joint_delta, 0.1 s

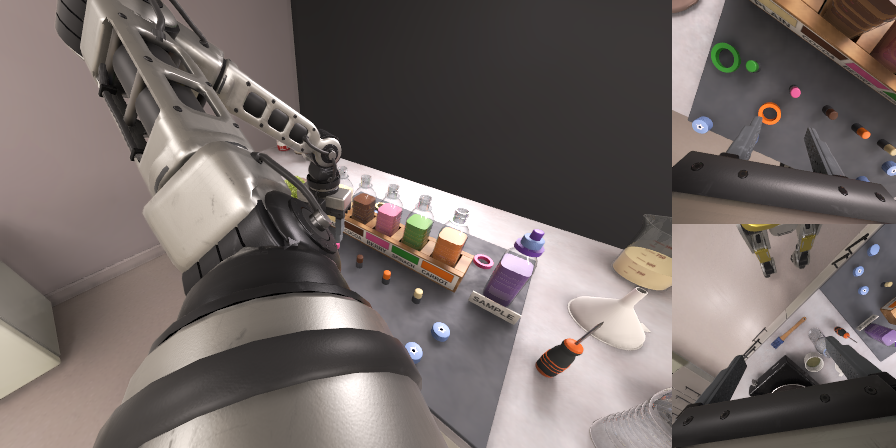R joints 136 26 -96 97 -47 99 -108, 340 -72 380, 0 0 -100, 0 100 0, 110. L joints 38 133 -73 123 -71 52 38, 164 515 105, 0 0 -100, 76 -65 1, 60. Torso joints 476. Base. Head 74 37. Camera 64 84 464, 22 77 -60, 96 -28 0

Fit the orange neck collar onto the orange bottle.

L489483421500456427511500 B500500500 E499500
